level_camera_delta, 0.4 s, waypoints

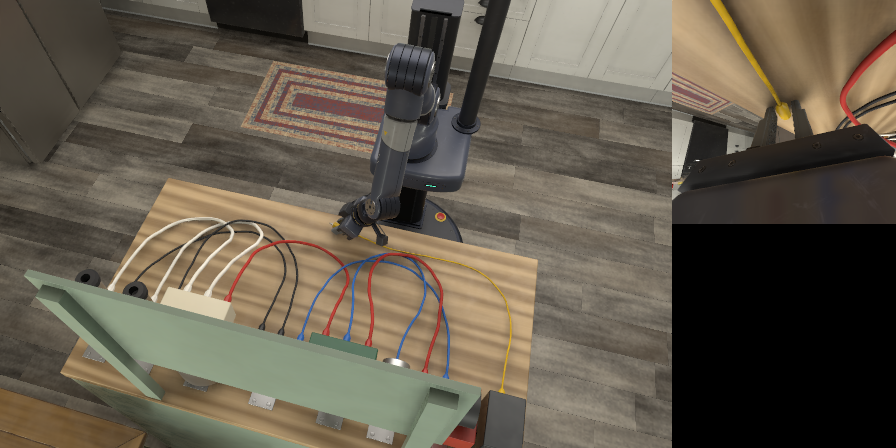R -4 1272 814, -48 83 26, -48 0 -88, 23. Base. Camera 1288, -1 84 54, 100 1 0

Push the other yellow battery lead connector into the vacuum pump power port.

R500498500500500500477 B500500500
